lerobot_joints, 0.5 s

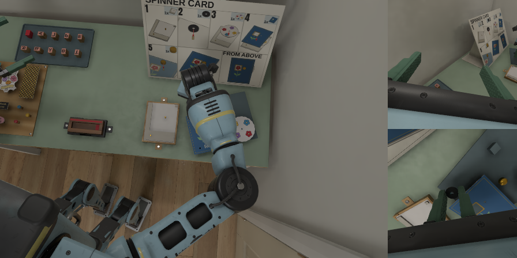R joints 86 41 -81 83 72 -82 -136, 541 -270 58, 1 -1 -100, -3 -100 1, 22. L joints 19 9 16 139 -128 68 -40, 463 235 274, 85 -50 -18, -53 -80 -28, 110. Torso joints 462. Base. Camera 274 -364 946, 20 8 -98, 36 -93 0
{"right_j1.pos": 86.3, "right_j2.pos": 41.0, "right_j3.pos": -80.7, "right_j4.pos": 83.0, "right_j5.pos": 72.5, "right_j6.pos": -82.0, "right_j7.pos": -136.3, "right_grip.pos": 20, "left_j1.pos": 19.0, "left_j2.pos": 9.2, "left_j3.pos": 15.8, "left_j4.pos": 139.2, "left_j5.pos": -127.8, "left_j6.pos": 68.1, "left_j7.pos": -40.3, "left_grip.pos": 100, "t1.pos": 461.8, "forward.pos": 0.0, "left.pos": 0.0, "turn_left.pos": 0.0}

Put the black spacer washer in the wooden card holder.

{"right_j1.pos": 83.0, "right_j2.pos": 39.6, "right_j3.pos": -81.9, "right_j4.pos": 99.4, "right_j5.pos": 68.0, "right_j6.pos": -84.5, "right_j7.pos": -118.8, "right_grip.pos": 17, "left_j1.pos": 19.0, "left_j2.pos": 9.2, "left_j3.pos": 15.8, "left_j4.pos": 139.2, "left_j5.pos": -127.8, "left_j6.pos": 68.1, "left_j7.pos": -40.2, "left_grip.pos": 100, "t1.pos": 461.9, "forward.pos": -0.1, "left.pos": 0.0, "turn_left.pos": 0.0}
